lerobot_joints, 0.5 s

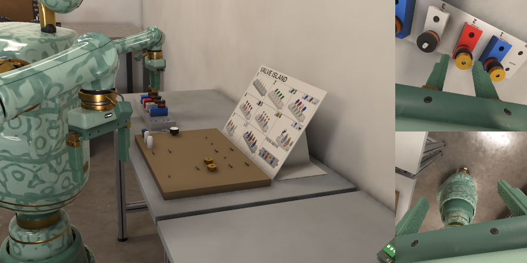R joints 142 86 -111 138 -117 128 -141, 311 -340 182, 0 0 -100, -50 -86 0, 110. L joints 131 113 -104 96 128 -134 -116, 256 652 101, 0 0 -100, -53 85 0, 38. Torso joints 289. Base. Camera 531 -1057 520, -5 94 -34, 100 6 3
{"right_j1.pos": 142.5, "right_j2.pos": 85.5, "right_j3.pos": -111.2, "right_j4.pos": 138.1, "right_j5.pos": -116.8, "right_j6.pos": 127.5, "right_j7.pos": -141.2, "right_grip.pos": 100, "left_j1.pos": 130.6, "left_j2.pos": 113.4, "left_j3.pos": -104.2, "left_j4.pos": 95.7, "left_j5.pos": 128.5, "left_j6.pos": -133.7, "left_j7.pos": -116.3, "left_grip.pos": 35, "t1.pos": 288.7, "forward.pos": 0.0, "left.pos": 0.0, "turn_left.pos": 0.0}

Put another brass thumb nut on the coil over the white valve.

{"right_j1.pos": 142.5, "right_j2.pos": 85.5, "right_j3.pos": -111.2, "right_j4.pos": 138.1, "right_j5.pos": -116.8, "right_j6.pos": 127.5, "right_j7.pos": -141.2, "right_grip.pos": 100, "left_j1.pos": 124.2, "left_j2.pos": 106.8, "left_j3.pos": -103.4, "left_j4.pos": 113.6, "left_j5.pos": 133.6, "left_j6.pos": -128.2, "left_j7.pos": -91.3, "left_grip.pos": 37, "t1.pos": 288.8, "forward.pos": 0.0, "left.pos": 0.1, "turn_left.pos": 0.0}
